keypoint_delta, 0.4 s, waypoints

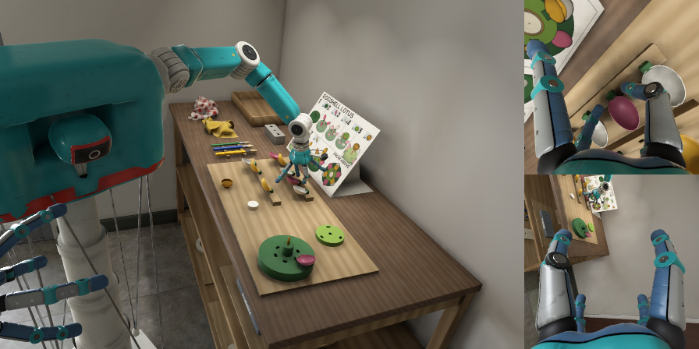R -206 340 323, 63 24 74, 76 -37 -53, 126, tips 0 -73 123, 72 0 123, 0 72 123, -72 0 123. L 200 708 1203, 14 99 5, 32 0 -95, 39, tips 0 26 123, 93 0 111, 0 -26 123, -94 0 111. Base. Camera 769, 4 51 86, 100 -8 0

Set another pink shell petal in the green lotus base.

R500500500 L499504501499501504502501496t500498501i504500496m500503500r498500498 B500500500
